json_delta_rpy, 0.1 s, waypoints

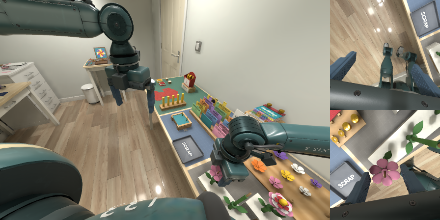R 331 -89 143, 0 -1 -100, -96 -29 0, 60. L 353 222 341, 0 0 -100, 0 -100 0, 110. Base. Camera 110 29 551, 74 27 -62, 34 -94 0

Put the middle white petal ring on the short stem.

{"right": {"position": {"x": 0.0, "y": 0.0, "z": 6.0}, "rotation": {"roll": 0.1, "pitch": 0.1, "yaw": 0.5}}, "left": {"position": {"x": -0.1, "y": -0.1, "z": 0.6}}, "base": {"forward": 0.0, "left": 0.1, "turn_left": 0.0}}
